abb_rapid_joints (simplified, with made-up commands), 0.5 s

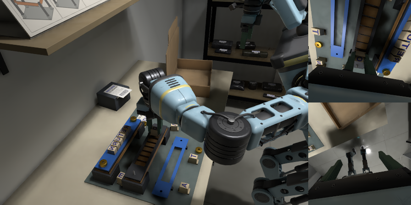R joints 151 34 -81 120 -56 99 -89, 348 -111 276, 0 0 -100, 0 -100 0, 110. L joints 127 64 -93 96 92 -92 -49, 526 402 95, 1 0 -100, 99 16 1, 26. Torso joints 341. Base. Camera 174 972 694, 43 -69 -58, -87 -49 -4
T_ROB_R: MoveAbsJ [151.0,33.8,-80.8,120.0,-55.7,98.7,-89.1], v10, fine, tool0;
T_ROB_R: g_MoveTo 110.0;
T_ROB_L: MoveAbsJ [127.4,63.9,-92.6,95.7,92.5,-92.0,-49.3], v10, fine, tool0;
T_ROB_L: g_MoveTo 25.8;
Set_torso [341.1];
Set_base [0.0,0.0,0.0];

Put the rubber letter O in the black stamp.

T_ROB_L: MoveAbsJ [126.3,64.0,-92.8,95.3,92.1,-91.1,-49.4], v30, fine, tool0;
T_ROB_L: g_MoveTo 22.3;
